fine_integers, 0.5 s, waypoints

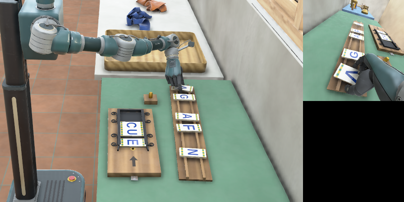R 667 34 28, 36 -10 -93, -25 -97 1, 39, tips 15 9 124, 15 84 126, 6 43 74, -10 41 66, -21 39 59. Base. Camera 312 -1788 1029, 10 86 -51, 99 -8 6
66728,3362,2813,30088,-3802,5774,3920,1515,934,12434,1541,8359,12567,631,4348,7415,-955,4065,6617,-2137,3886,5934,0,0,0

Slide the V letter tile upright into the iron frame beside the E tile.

66944,3302,2529,30088,-3806,5772,3657,1515,1234,12434,1541,8159,12567,633,4372,7346,-957,4068,6571,-2125,3907,5905,-23,-14,6
